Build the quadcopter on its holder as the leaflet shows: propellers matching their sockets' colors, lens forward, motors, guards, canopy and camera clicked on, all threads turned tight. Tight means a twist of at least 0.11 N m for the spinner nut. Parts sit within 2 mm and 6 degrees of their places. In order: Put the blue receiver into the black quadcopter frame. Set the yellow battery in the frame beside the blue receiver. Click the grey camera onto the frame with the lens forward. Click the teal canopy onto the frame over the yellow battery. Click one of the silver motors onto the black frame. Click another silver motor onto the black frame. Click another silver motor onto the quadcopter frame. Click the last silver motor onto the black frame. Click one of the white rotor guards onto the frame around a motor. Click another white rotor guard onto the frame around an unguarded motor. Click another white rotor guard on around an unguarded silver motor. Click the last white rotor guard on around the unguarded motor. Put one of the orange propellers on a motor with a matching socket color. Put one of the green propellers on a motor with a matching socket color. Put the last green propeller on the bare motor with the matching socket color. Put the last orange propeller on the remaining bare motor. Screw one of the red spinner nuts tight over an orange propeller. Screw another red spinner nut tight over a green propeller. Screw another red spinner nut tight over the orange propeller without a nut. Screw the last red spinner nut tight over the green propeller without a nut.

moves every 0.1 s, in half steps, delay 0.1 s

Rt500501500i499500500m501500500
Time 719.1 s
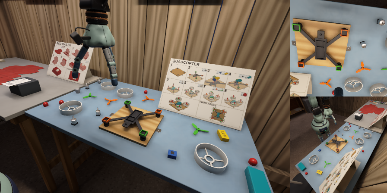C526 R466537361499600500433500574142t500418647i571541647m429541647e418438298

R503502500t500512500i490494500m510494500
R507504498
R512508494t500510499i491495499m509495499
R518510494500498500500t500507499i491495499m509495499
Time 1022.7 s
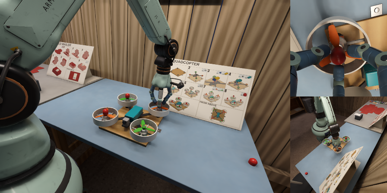C526 R523579393500600500408500461030t500477647i519512647m480512646e471457354

R500500500500496500500
R500500500
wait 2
Rt500506500i496497500m503498501
R503500500
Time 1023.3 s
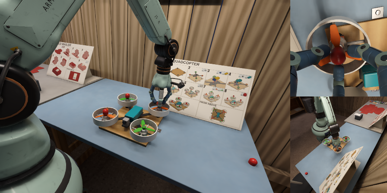C526 R523579393500600500409500458030t500477647i519512647m480512646e471457354

R503500500500502500500t500506500i495497500m504497500
Rt500501500i495497500m505497500
R500500500500502500500t500502499i499499499m502499499
R500500500500504500500t500506497i495497497m506497497
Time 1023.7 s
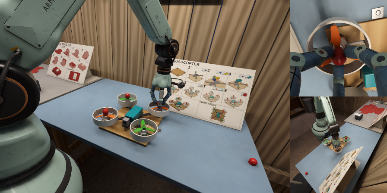C526 R523579393500600500409500459021t500482648i516509647m483510647e471457354

R500500500500514500500t500510495i490494494m510494494
R500500500500528500500t500512495i487493493m513492493
R500500500500560500500i487493493
R500500500500592500500
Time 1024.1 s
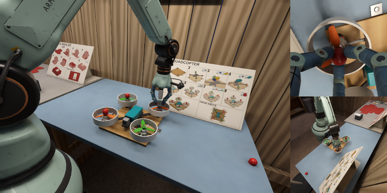C526 R523579393500600500405500470019t500483646i515508646m484510646e471457354

R498502499500606500500
R498502499500608500500
R500500500500608500500
R500502500500610500500
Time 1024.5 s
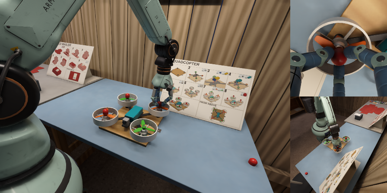C526 R523579393500600500410500543019t500484647i515508646m485510646e471457355

R500502500502608501500
R500500500503608500500
R500500500500608500500
R500502500500608500500
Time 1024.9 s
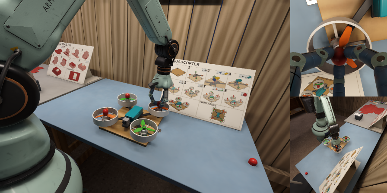C526 R523579393500600500471500596019t500484647i515508646m485510646e471457354

R502502501500606500500
R500500500502608501500
R500502500502608501500
R500502500500608500500
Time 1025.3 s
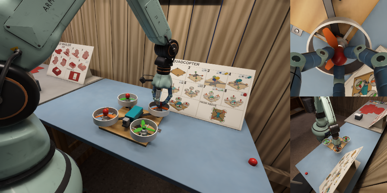C526 R523579393500600500550500586018t500484647i515508646m485510646e471457354

R502500501500610500500
R502500501501610498500i487494494m511491494
R500502500501608498500
R500502500500608500500
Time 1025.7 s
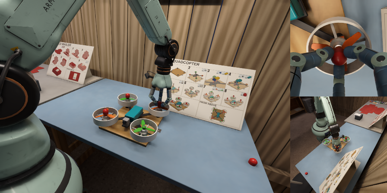C526 R523579393500600500598500522018t500484647i515508646m485509646e471457355

R501500498502608501500
R501502498502610501500
R501502498500610500500
R501500498500608500500
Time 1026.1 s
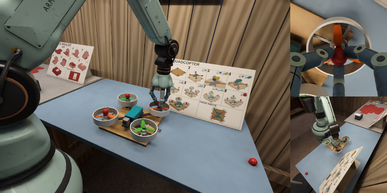C526 R523579393500600500582500443019t500484647i515509646m485509646e471458355

R501502498500610500500
R500502497500610500500
R498502499500608500500
R498502499500608500500
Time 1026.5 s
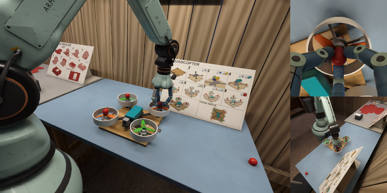C526 R523579393500600500514500401018t500484647i515508646m484509646e471458355

R498502499500610500500
R498502499500602500500
R498500499500562500500
R498500499500522500500
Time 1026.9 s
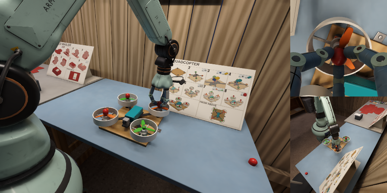C526 R524579393500600500439500421018t500484647i515508646m484509646e471458355

hold
hold
Rt500505498i493497497m506496497
R498500499500496500500t500501500i499500500m501500500
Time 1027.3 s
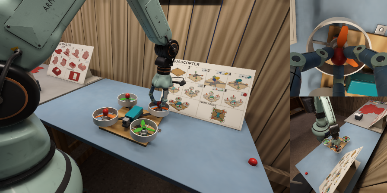C526 R523579393500600500431500428019t500484647i515508646m484509646e471457354

R498500499500492500500t500498500i502501500m498501500
R498500499500482500500t500496500i504502500m497502500
R498500499499448502500t500494499i505503499m496503499
R500500500498412499500t500495499i503502500m497502500
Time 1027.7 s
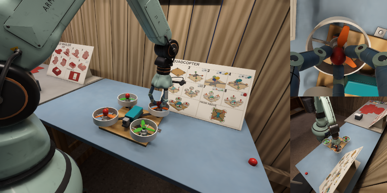C526 R523579393500600500441500419025t500480647i518510646m482510647e471457354

R502500501498396499500t500498499m499501500
R500500500500394500500
R500500500500394500500t500501500
R500498500500394500500
